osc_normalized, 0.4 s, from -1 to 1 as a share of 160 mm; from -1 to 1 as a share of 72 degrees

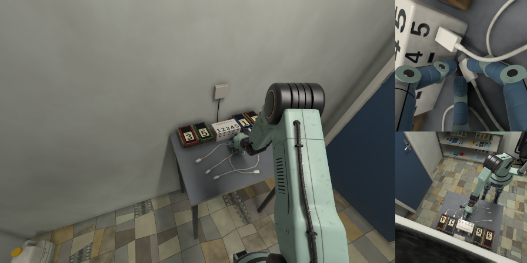R 580 -235 20, 75 -13 -65, -64 12 -76, 16, tips 0 -14 146, 15 8 147, -15 8 147. Base. Camera 50 184 713, 68 -23 -70, -32 -95 0

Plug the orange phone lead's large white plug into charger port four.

[0.000, 0.000, 0.000, 0.000, 0.000, 0.000, 1.00, 0.000, 0.021, -0.009, -0.019, -0.010, -0.009, 0.016, -0.008, -0.009, 0.000, 0.000, 0.000]
